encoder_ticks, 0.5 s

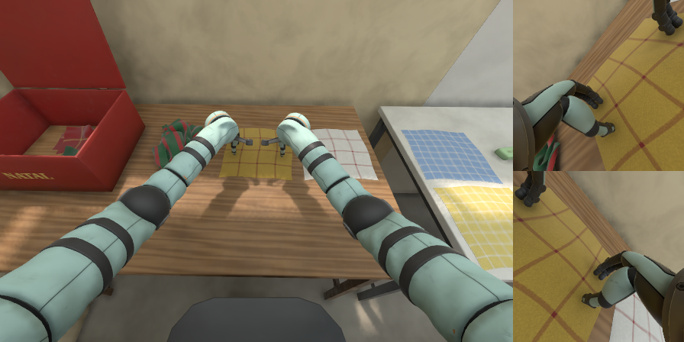R joints 56 7 -20 52 26 -75 55, 665 -93 817, 0 0 -100, 100 -6 0, 39, tips 13 13 104, 18 65 106, 3 66 106. L joints 60 8 -25 46 31 -67 48, 675 79 816, 0 0 -100, -100 6 0, 40, tips 12 -13 105, 18 -66 105, 3 -66 105. Torso joints 256. Base. Head 0 46. Camera 132 0 1375, 61 0 -79, 0 -100 0
2687,2127,1822,2643,2340,1200,2671,39,13,13,104,18,65,106,3,66,106,2733,2140,1763,2570,2405,1281,2593,40,12,-13,105,18,-66,105,3,-66,105,256,0,0,2048,2048,2570

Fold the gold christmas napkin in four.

2689,2125,1818,2624,2334,1221,2666,39,13,14,104,18,65,106,3,65,106,2737,2136,1759,2545,2400,1305,2585,40,12,-14,105,18,-66,105,3,-66,105,256,0,0,2048,2049,2570
